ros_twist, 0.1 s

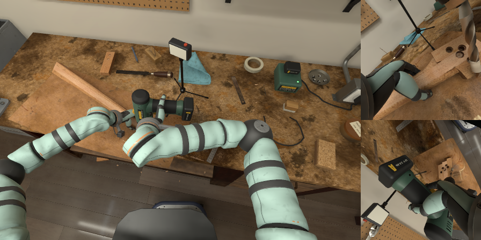R 467 11 271, 99 -9 6, 7 13 -99, 39, tips 22 25 105, 24 69 106, 11 85 103. L 506 152 22, -8 -16 -98, -88 48 0, 35, tips 13 -16 104, 17 -63 105, 4 -64 105. Base. Camera 153 -71 750, 45 4 -89, 1 -100 -4

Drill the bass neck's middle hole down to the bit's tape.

right_twist: {linear: {x: 0.004, y: -0.001, z: -0.002}, angular: {x: 0.00, y: 0.00, z: 0.00}}
right_gripper: {position: 0.003}
right_thumb: {thumb_x: -0.003, thumb_y: -0.014, thumb_z: 0.013}
right_index: {index_x: -0.001, index_y: -0.013, index_z: -0.002}
right_middle: {middle_x: 0.014, middle_y: 0.089, middle_z: -0.044}
left_twist: {linear: {x: 0.000, y: 0.000, z: 0.000}, angular: {x: 0.00, y: 0.00, z: 0.00}}
left_gripper: {position: 0.019}
left_thumb: {thumb_x: 0.005, thumb_y: -0.021, thumb_z: 0.001}
left_index: {index_x: -0.006, index_y: 0.015, index_z: 0.000}
left_middle: {middle_x: 0.001, middle_y: 0.017, middle_z: -0.003}
cmd_vel: {linear: {x: 0.000, y: 0.000}, angular: {z: 0.00}}
